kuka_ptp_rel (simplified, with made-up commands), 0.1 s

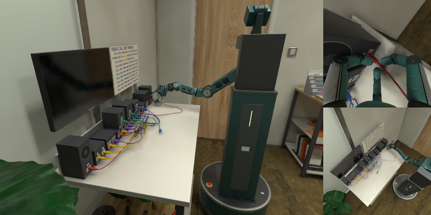R joints -77 43 58 30 -26 150, 194 706 29, -1 61 -79, 0 -79 -61, 22, tips 0 -19 136, 17 10 136, -17 10 136. Torso joints 547. Base. Camera -1268 286 535, 91 22 -35, 23 -97 -1

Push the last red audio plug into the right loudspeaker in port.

PTP_REL {A1 0.04, A2 -0.70, A3 2.05, A4 -1.11, A5 -1.19, A6 1.26}
GRIP(23.7)
